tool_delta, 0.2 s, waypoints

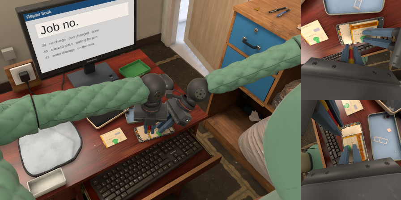R 71 803 646, -62 74 -25, -37 0 93, 13. L 27 768 607, 0 100 0, 100 0 -2, 13. Base. Camera 824, 3 71 70, 100 -4 0

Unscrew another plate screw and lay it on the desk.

R496499504500499500501 L499499503499500443487 B500500500
